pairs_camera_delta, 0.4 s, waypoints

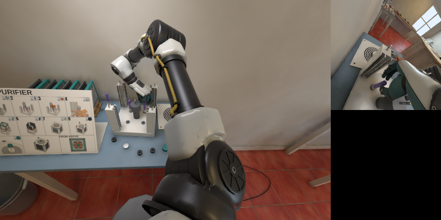R -115 -48 721, -7 73 68, 97 20 -12, 22, tips 15 28 124, 24 65 125, 6 65 125, -10 41 65, -22 39 57. Base. Head -64 42. Camera 610, 9 -71 -70

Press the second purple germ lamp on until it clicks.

position x=+0 y=-12 z=-10 grip=-1 thumb thumb_x=+0 thumb_y=+0 thumb_z=+1 index index_x=+0 index_y=+0 index_z=+0 middle middle_x=+0 middle_y=+1 middle_z=+0 ring ring_x=+0 ring_y=+0 ring_z=+1 little little_x=+0 little_y=+0 little_z=+2 | base forward=+0 left=+0 turn_left=+0.0 | head pan=+0.1 tilt=+0.0
